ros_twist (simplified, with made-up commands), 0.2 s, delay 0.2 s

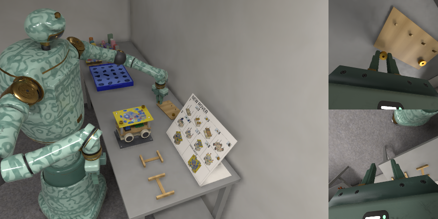R 374 -369 222, 1 0 -100, -26 97 0, 42. L 524 438 48, 0 0 -100, 82 -57 1, 20. Base. Camera 662 -944 1008, -6 80 -59, 99 12 6

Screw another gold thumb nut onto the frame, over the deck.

right_twist: {linear: {x: 0.000, y: 0.000, z: 0.000}, angular: {x: 0.00, y: 0.00, z: 0.00}}
right_gripper: {position: 0.042}
left_twist: {linear: {x: 0.000, y: 0.000, z: 0.000}, angular: {x: 0.00, y: 0.00, z: 0.00}}
left_gripper: {position: 0.009}
cmd_vel: {linear: {x: -0.142, y: 0.067}, angular: {z: -0.02}}
